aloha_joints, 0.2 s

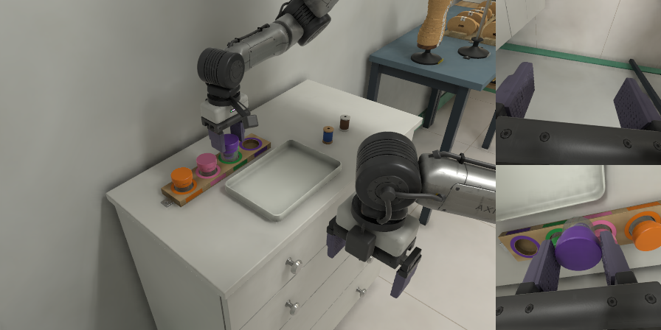R joints -13 40 3 109 40 -93 102, 330 -439 118, 0 0 -100, 100 -3 0, 48. L joints 35 8 -60 88 34 -100 60, 448 -15 141, 0 0 -100, 0 100 0, 94. Torso joints 522. Base. Camera 823 136 618, -55 -57 -61, -69 72 -5
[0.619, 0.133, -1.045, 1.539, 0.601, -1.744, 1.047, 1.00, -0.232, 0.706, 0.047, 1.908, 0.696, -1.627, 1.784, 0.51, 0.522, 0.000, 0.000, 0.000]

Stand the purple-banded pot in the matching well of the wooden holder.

[0.619, 0.133, -1.045, 1.539, 0.600, -1.744, 1.047, 1.00, -0.425, 0.733, 0.169, 1.980, 0.733, -1.564, 1.754, 0.41, 0.522, 0.000, 0.000, 0.000]
